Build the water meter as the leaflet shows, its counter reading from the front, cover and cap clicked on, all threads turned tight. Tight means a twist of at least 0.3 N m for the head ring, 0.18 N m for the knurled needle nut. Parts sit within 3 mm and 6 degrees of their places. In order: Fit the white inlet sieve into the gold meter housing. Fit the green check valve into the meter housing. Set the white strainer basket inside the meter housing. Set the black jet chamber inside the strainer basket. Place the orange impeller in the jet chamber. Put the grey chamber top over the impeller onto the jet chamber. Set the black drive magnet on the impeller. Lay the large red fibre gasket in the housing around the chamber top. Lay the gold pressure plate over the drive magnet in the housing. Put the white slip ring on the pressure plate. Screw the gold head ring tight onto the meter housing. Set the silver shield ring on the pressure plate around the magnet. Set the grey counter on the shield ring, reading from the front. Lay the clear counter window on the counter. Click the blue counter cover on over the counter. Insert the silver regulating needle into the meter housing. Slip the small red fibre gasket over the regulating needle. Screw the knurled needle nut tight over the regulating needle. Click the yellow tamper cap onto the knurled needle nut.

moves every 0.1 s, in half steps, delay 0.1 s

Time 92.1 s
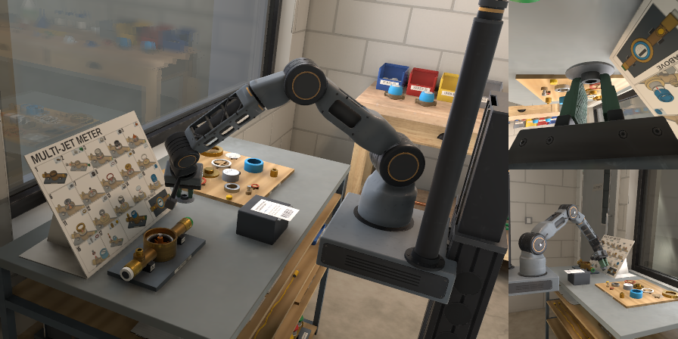C522 R469655558502583556400501503021e537565537

R486492390500516500500
R486492390502518501500
R486490392503518499500
R486490392503516499500
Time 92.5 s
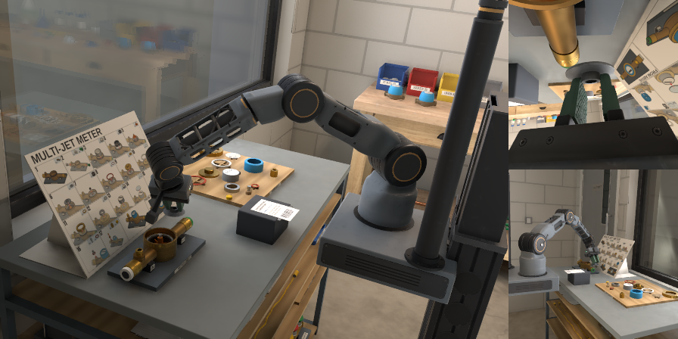C522 R465653535510582556401501516021e534574525

R488492393503514499500
R488494401503514499500
R491500428502512501500
R495506458502508501500
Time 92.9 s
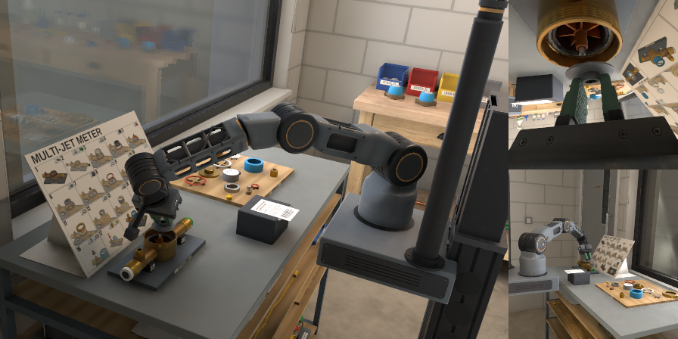C522 R463652514516581557404500526021e532589516

R497506485500504500500
R499504497
hold
hold
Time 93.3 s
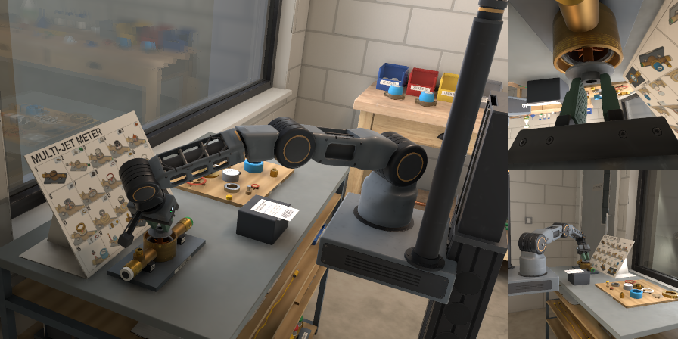C522 R463653512517581557404500528021e532593515

hold
R499504502
R500510500
R500512500
R500510500
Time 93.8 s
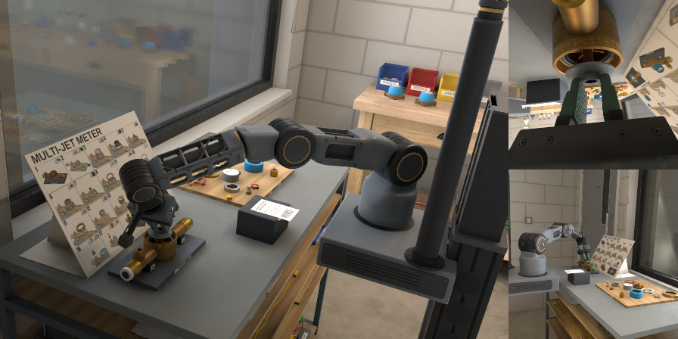C522 R463655513517581557404500528021e531594515

R499510502
R500512500
R500512500
R500512500
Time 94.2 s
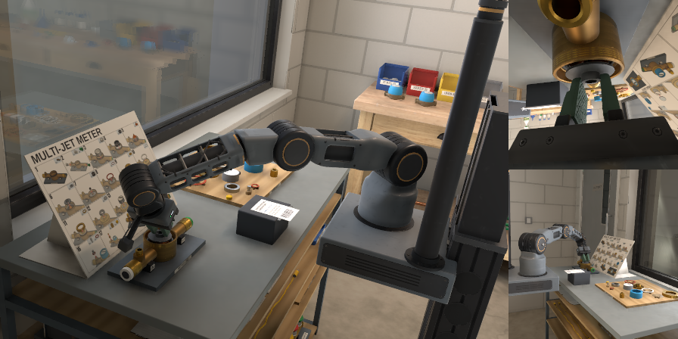C522 R463657513516581557404500528021e531596514

R500512500
R500512500
R500510500
hold
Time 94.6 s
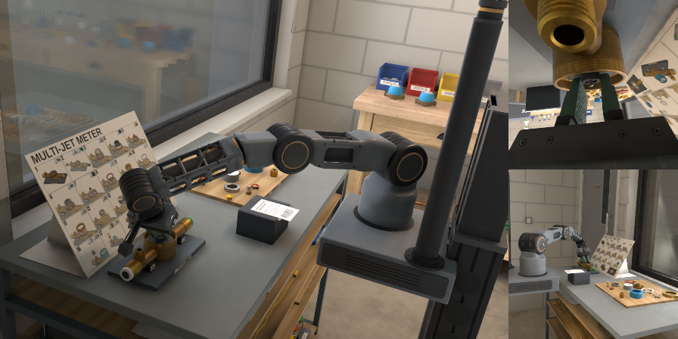C522 R463659513516581557404500527021e531598514

hold
R500502500500500500510
R500502500500500500505
hold
hold
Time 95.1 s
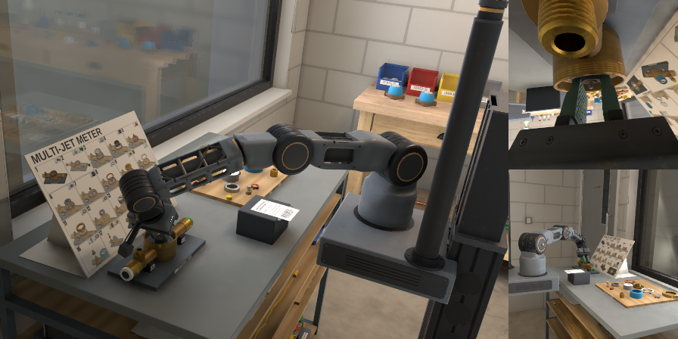C522 R463660512516581557404500527028e531598514

R499496502
R501480503
R503468511
R512470539496502502500
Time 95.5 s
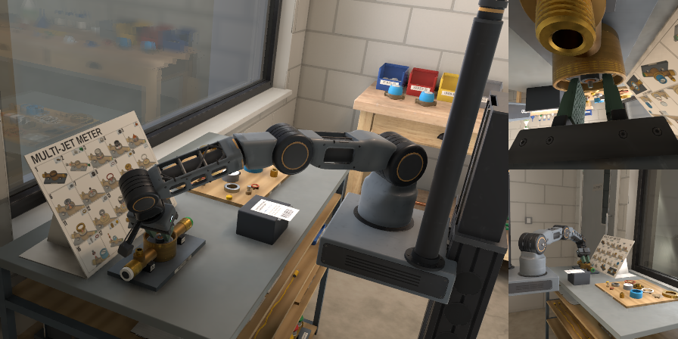C522 R463656513516581557404500527026e531594515

R521480570491502504500
R528492591488504505500
R533502598487504506500
R533510602487504506500
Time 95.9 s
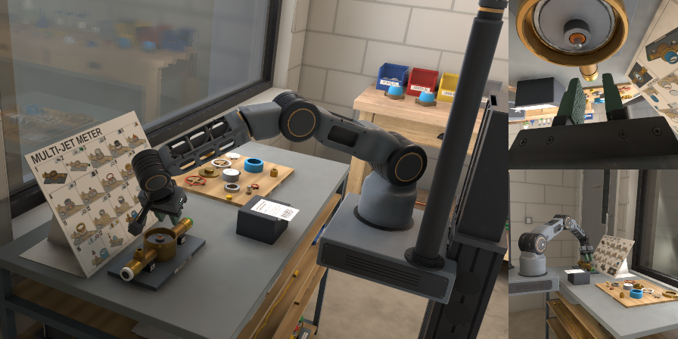C522 R467654528515585551404499529026e535573525

R534508605488504505500
R532508604488504505500
R533508602488504505500
R533508602488504505500
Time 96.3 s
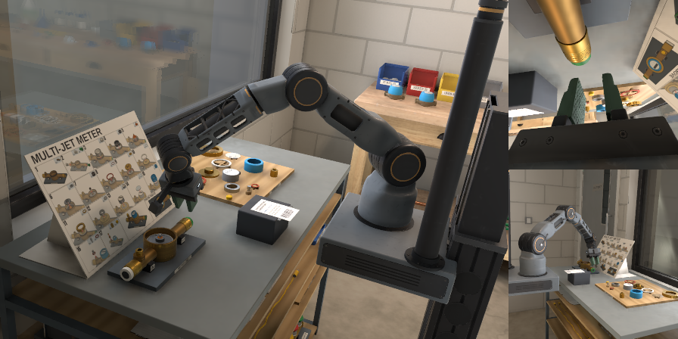C522 R474656550512590542405498532026e539562538

R532508604488504505500
R532508604487504506500
R533508602487504506500
R533508602488504505500
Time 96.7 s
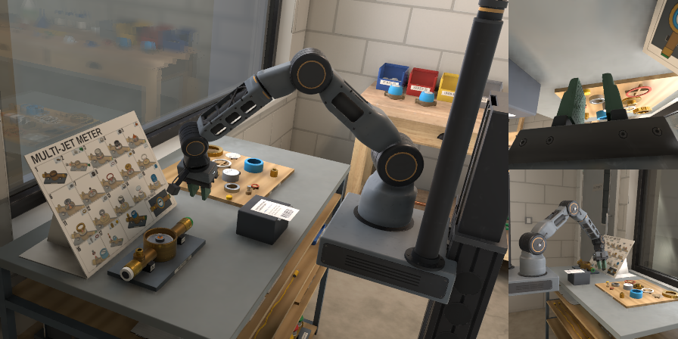C522 R482658575509594532407497536026e544557551

R530508603488504505500
R532508604488504505500
R532506604488504505500
R533508602486504504500
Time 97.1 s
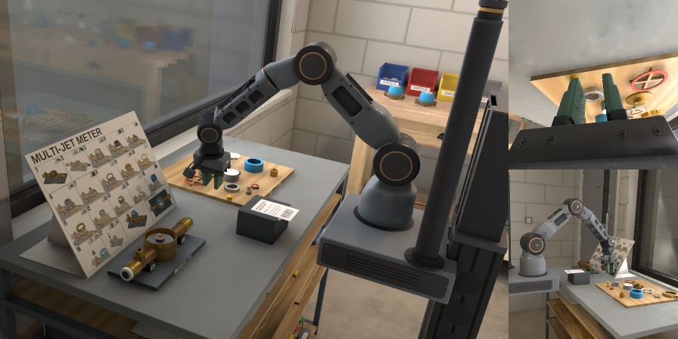C522 R489659594507597524408497538026e547556563

R531508601486504504500
R530508603488504505500
R530506603488504505500
R532508604488504505500
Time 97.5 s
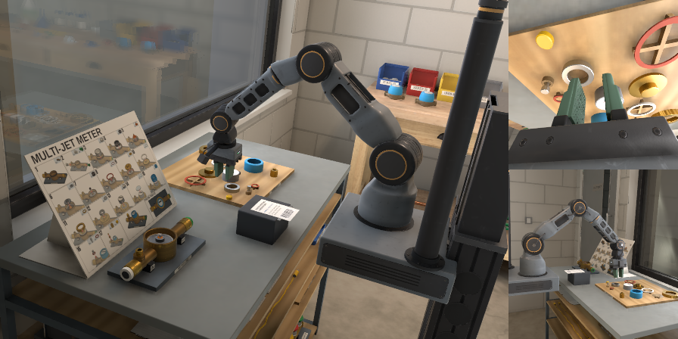C522 R496661619504599513409499542026e551559577

R532508604488504505500
R530510599488504505500
R528514591488504505500
R520524560489504503500
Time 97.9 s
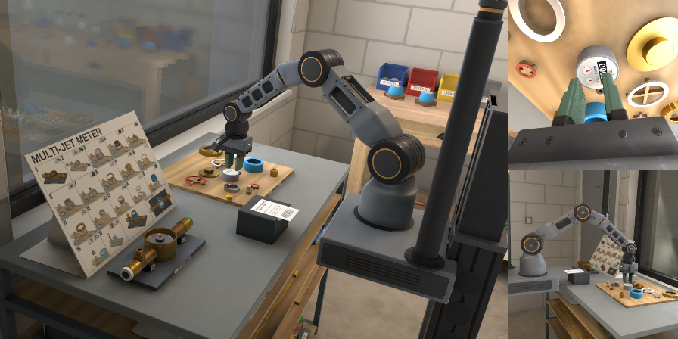C522 R502663638501600504410499544026e554567589

R509528528
R502520508497500501500
hold
hold
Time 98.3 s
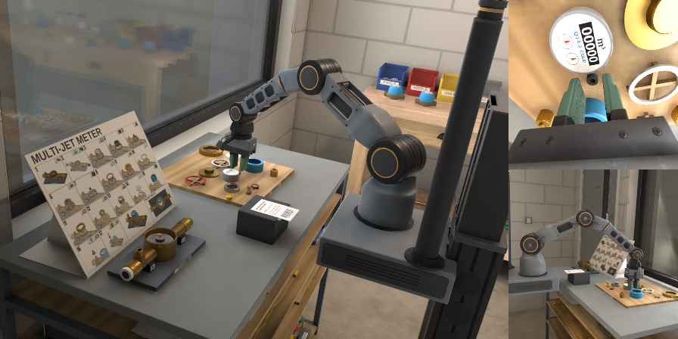C522 R504668644500600499411500545026e554571593

hold
hold
hold
R500508500
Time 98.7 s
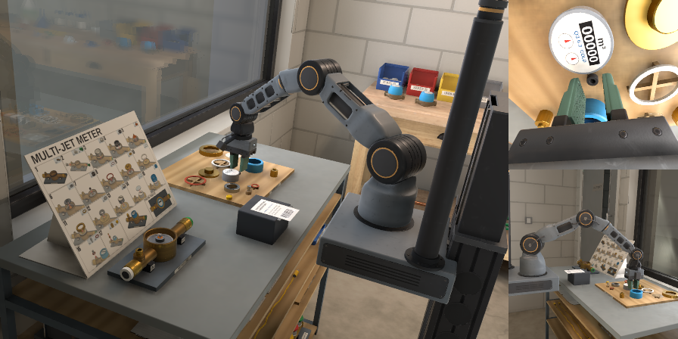C522 R504668644500600500411500545026e554571593

R500518500
R500522500
R500520500
R501514498
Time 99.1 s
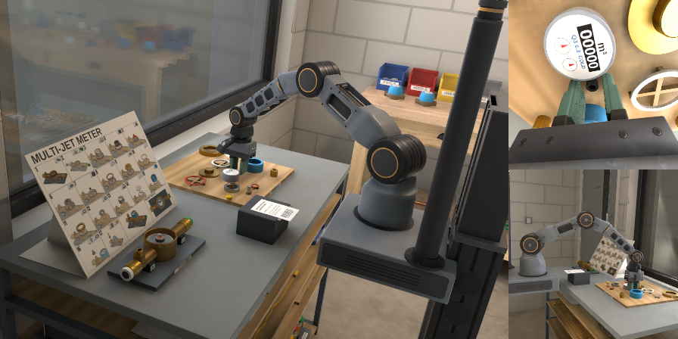C522 R504672644500600500411500545026e553573594

hold
hold
R500498500500502500485
hold
